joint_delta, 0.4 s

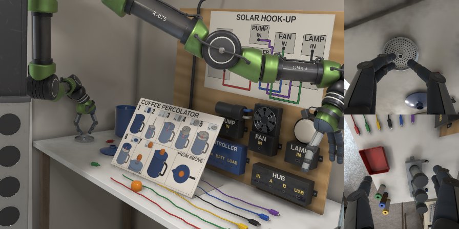R joints 42 59 31 -29 -117 -51, 544 -692 1064, 1 2 -100, 100 4 1, 126, tips 0 -75 146, 12 74 147, -12 74 147. L joints 50 -4 93 39 -74 109, 393 461 866, 0 0 -100, 97 -26 0, 24, tips 0 21 146, 12 -20 147, -12 -20 147. Torso joints 761. Base. Camera -375 -1247 1382, 59 78 -22, 81 -59 7

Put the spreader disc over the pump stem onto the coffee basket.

R500500499501501502500t500500500i500500500m500500500 L500508445510537469501t500500500i500499500m500500500 B500500500
